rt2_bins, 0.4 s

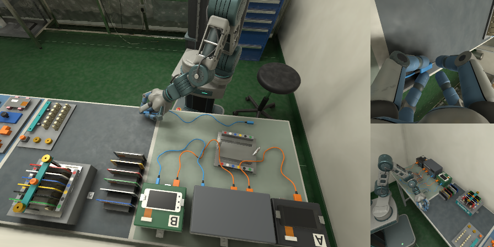R 414 -121 26, 16 -69 -71, -58 -65 50, 23, tips 0 -21 158, 21 0 158, 0 21 158, -21 0 157. Base. Camera 822 217 689, -51 -18 -84, -34 94 0

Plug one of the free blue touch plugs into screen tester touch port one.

0 127 128 126 128 128 128 255 128 146 116 100 128 107 128 101 107 156 128 108 128 128 128
